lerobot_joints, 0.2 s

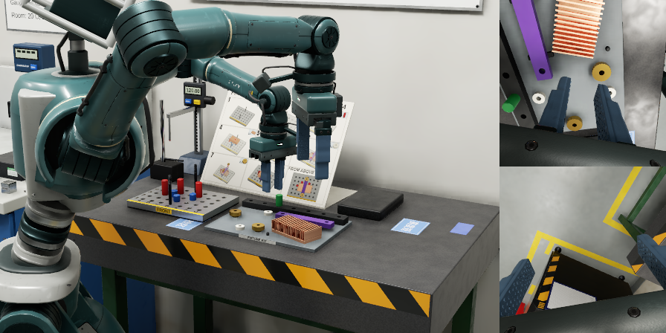R joints -20 135 31 102 -49 85 -150, 411 -304 323, 0 0 -100, 0 100 0, 110. L joints 108 46 -115 103 -80 76 -9, 457 219 120, -1 0 -100, -88 -47 1, 27. Torso joints 362. Base. Camera 88 -1490 659, 17 95 -27, 98 -18 0
{"right_j1.pos": -20.0, "right_j2.pos": 134.9, "right_j3.pos": 30.9, "right_j4.pos": 101.8, "right_j5.pos": -48.7, "right_j6.pos": 85.0, "right_j7.pos": -149.9, "right_grip.pos": 100, "left_j1.pos": 107.7, "left_j2.pos": 46.4, "left_j3.pos": -114.9, "left_j4.pos": 103.4, "left_j5.pos": -80.1, "left_j6.pos": 76.2, "left_j7.pos": -9.0, "left_grip.pos": 24, "t1.pos": 362.3, "forward.pos": 0.0, "left.pos": 0.0, "turn_left.pos": 0.0}

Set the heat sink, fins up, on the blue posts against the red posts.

{"right_j1.pos": -20.0, "right_j2.pos": 134.8, "right_j3.pos": 30.9, "right_j4.pos": 101.8, "right_j5.pos": -48.6, "right_j6.pos": 85.0, "right_j7.pos": -149.9, "right_grip.pos": 100, "left_j1.pos": 104.3, "left_j2.pos": 35.6, "left_j3.pos": -112.6, "left_j4.pos": 92.1, "left_j5.pos": -78.2, "left_j6.pos": 75.6, "left_j7.pos": -6.7, "left_grip.pos": 24, "t1.pos": 362.3, "forward.pos": -0.2, "left.pos": 0.0, "turn_left.pos": 0.0}
